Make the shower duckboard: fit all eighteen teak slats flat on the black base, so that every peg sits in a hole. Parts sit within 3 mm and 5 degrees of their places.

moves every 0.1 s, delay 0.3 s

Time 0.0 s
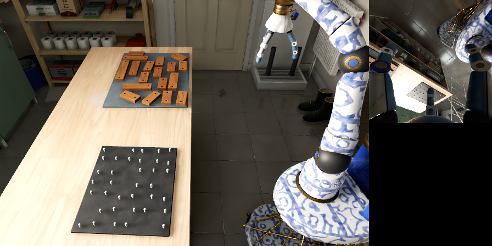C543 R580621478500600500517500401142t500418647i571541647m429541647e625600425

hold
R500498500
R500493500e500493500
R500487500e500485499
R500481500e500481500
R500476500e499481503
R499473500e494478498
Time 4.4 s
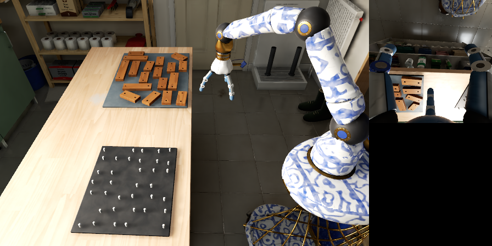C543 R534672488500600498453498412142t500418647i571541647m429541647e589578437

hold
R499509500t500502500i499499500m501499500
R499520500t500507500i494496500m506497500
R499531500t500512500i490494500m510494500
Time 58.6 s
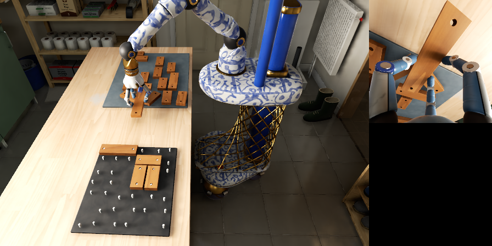C543 R439689492500600500400500503057t500460646i529518646m471518646e501586528

B499539499
B499543500
B500545500
B500547500
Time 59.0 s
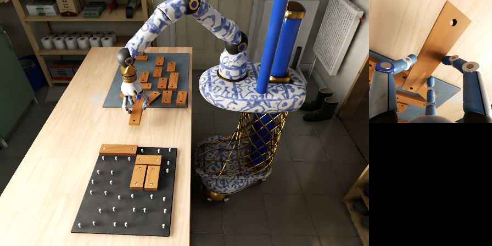C543 R439689478500600500400500503057t500460646i529518646m471518646e500586515

B500549500
B500551500
B500551500
B499551499
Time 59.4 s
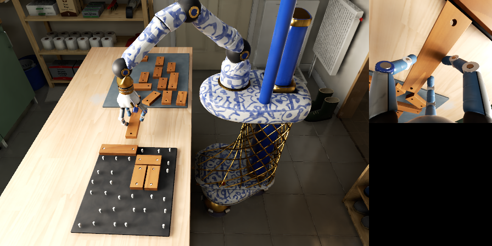C543 R439689458500600500400500503057t500460646i529518646m471518646e500586495

B499551499
B500549500
B500547500
B500545500
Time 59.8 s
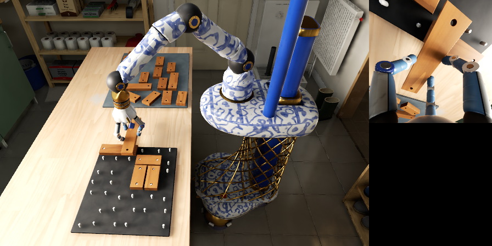C543 R438689435500600500400500503057t500460646i529518646m471518646e500586473

B500542500
B500538499
B500534499
B500530500
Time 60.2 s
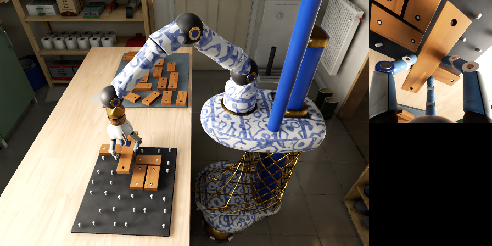C543 R438689417500600500400500503057t500460646i529518646m471518646e499586452

B500526500
B500521500
B500515500
B500510500
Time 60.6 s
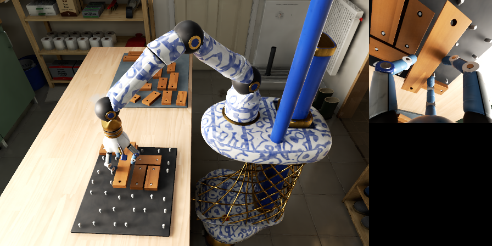C543 R438689400500600500400500503057t500460646i529518646m471518646e499586437

hold
hold
hold
hold
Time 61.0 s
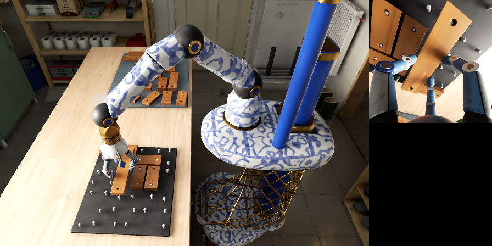C543 R437689395500600500400500503057t500460646i529518646m471518646e499586429

hold
hold
R500504496
R501508493499501500500
